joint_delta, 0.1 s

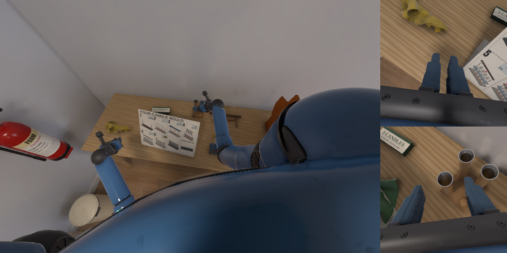R joints 20 13 79 32 -60 131, 639 -311 969, 66 25 -71, 35 -94 0, 66. L joints 13 -5 109 14 -61 160, 550 276 1013, 70 -6 -71, -8 -100 0, 16. Torso joints 830. Base. Camera 91 -25 1739, 46 -18 -87, -37 -93 0

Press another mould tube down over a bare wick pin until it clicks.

R495511457508529486480 L500500500500500500500 B500500500
